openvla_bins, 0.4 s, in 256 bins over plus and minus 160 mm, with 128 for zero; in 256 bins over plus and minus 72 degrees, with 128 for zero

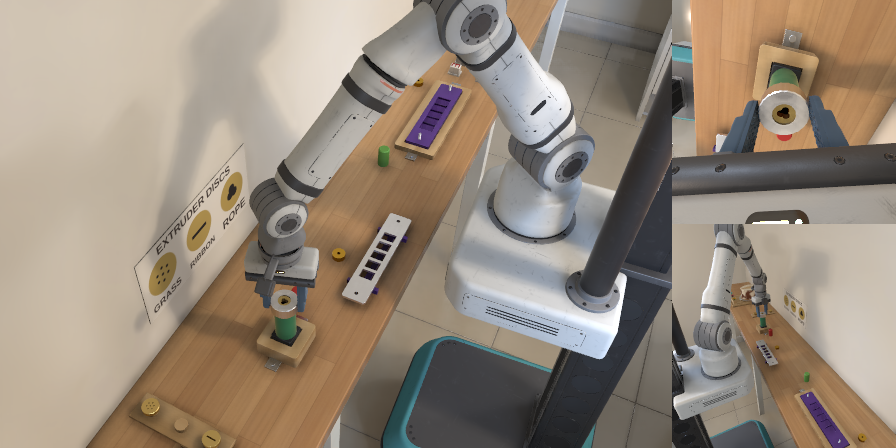R -87 130 1221, -2 69 73, -99 -11 8, 47. Base. Camera 1102, 2 -69 -73

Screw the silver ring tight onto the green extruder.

128 124 124 127 129 129 138 128 128 128
